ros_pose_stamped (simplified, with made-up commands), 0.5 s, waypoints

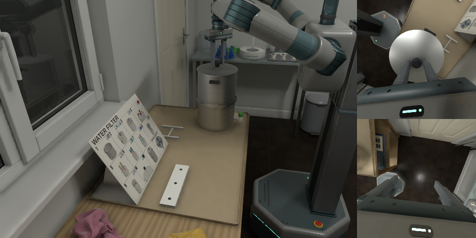R 525 -470 404, 0 0 -100, 0 -100 0, 128. L 536 85 354, 0 0 -100, 80 60 0, 42. Base. Camera 363 1464 790, 24 -84 -48, -97 -25 -3
right_pose: {position: {x: 0.5254, y: -0.4704, z: 0.4044}, orientation: {x: -1.000, y: 0.000, z: 0.001, w: 0.001}}
right_gripper: {position: 0.1280}
left_pose: {position: {x: 0.5358, y: 0.0854, z: 0.3535}, orientation: {x: 0.445, y: 0.895, z: -0.001, w: 0.000}}
left_gripper: {position: 0.0420}
base: {forward: 0.0000, left: 0.0000, turn_left: 0.000}

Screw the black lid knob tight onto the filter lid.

right_pose: {position: {x: 0.5255, y: -0.4702, z: 0.4045}, orientation: {x: -1.000, y: 0.000, z: 0.001, w: 0.000}}
left_pose: {position: {x: 0.5360, y: 0.0860, z: 0.3537}, orientation: {x: -0.170, y: 0.985, z: 0.000, w: 0.003}}
base: {forward: 0.0000, left: 0.0002, turn_left: 0.000}
